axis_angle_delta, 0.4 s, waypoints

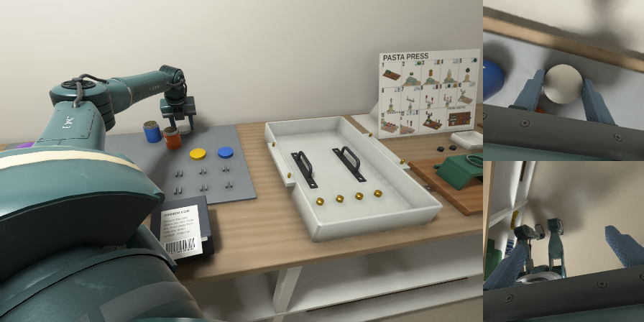R 391 -279 400, 0 0 -100, 0 -100 0, 110. L 447 717 39, 17 23 -96, 83 -56 1, 51. Base. Head 45 39. Camera 91 61 455, 55 55 -63, 70 -71 0

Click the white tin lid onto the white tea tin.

right position: 0.0 -0.1 0.1
left position: -2.4 -0.9 7.0; rotation: -0.30 0.51 0.80 0.8; gripper: 4.0
base: -0.1 0.0 0.0
